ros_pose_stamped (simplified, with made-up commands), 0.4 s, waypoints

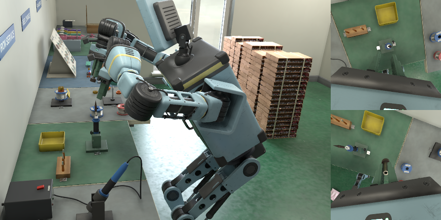R 500 -144 272, 29 8 -95, 51 -86 8, 11. L 484 70 249, 29 -14 -95, -43 -90 0, 30. Base. Camera 567 1409 728, -23 -90 -37, -97 23 6
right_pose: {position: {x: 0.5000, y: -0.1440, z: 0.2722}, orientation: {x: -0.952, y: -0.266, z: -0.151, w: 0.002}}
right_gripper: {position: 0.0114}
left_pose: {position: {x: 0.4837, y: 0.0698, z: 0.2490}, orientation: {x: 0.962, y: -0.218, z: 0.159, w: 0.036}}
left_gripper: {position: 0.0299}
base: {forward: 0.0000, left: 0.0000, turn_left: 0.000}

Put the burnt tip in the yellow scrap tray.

right_pose: {position: {x: 0.4999, y: -0.1446, z: 0.2725}, orientation: {x: -0.952, y: -0.265, z: -0.151, w: -0.002}}
right_gripper: {position: 0.0001}
left_pose: {position: {x: 0.4854, y: 0.0498, z: 0.2475}, orientation: {x: 0.961, y: -0.222, z: 0.159, w: 0.036}}
base: {forward: 0.0001, left: 0.0001, turn_left: 0.000}
